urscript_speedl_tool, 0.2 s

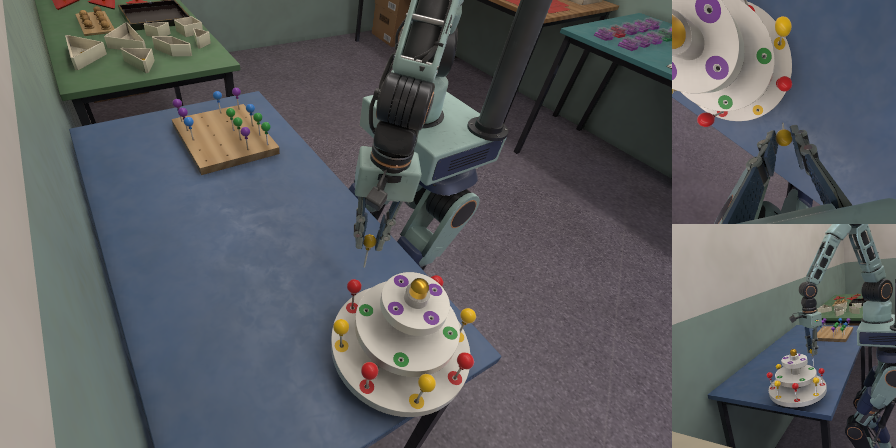R 103 550 525, -4 100 2, -100 -4 4, 24. Base. Camera 701, 5 70 71, 100 -7 0

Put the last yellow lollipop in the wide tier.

speedl(in_tool([0.127, -0.147, -0.012, -0.03, 0.00, 0.00]), a=5)
rq_move(217)
set_base([0.000, 0.000, 0.00])
